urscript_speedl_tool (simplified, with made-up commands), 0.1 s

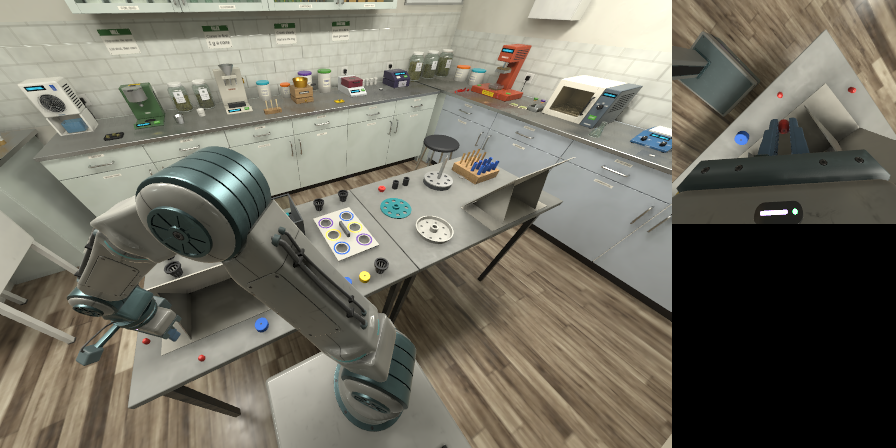R -412 587 199, -1 100 0, -98 -1 21, 15. Base. Camera 1622, 0 71 71, 100 0 0

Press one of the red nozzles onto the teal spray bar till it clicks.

speedl(in_tool([-0.126, -0.066, -0.192, 0.00, 0.00, -0.08]), a=5)
rq_move(239)
set_base([0.000, 0.000, 0.00])
